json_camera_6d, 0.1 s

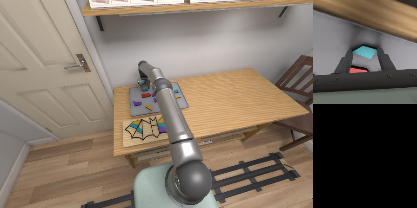R -94 -132 1025, 0 64 77, 84 -42 35, 54. Base. Head -14 50. Camera 726, 0 -64 -77
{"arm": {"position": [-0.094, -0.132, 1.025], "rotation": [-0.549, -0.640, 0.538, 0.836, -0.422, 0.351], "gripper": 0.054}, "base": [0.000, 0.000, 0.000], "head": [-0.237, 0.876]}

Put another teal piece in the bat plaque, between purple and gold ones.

{"arm": {"position": [-0.093, -0.142, 1.011], "rotation": [-0.548, -0.640, 0.538, 0.836, -0.421, 0.351], "gripper": 0.044}, "base": [0.000, 0.000, 0.000], "head": [-0.238, 0.876]}
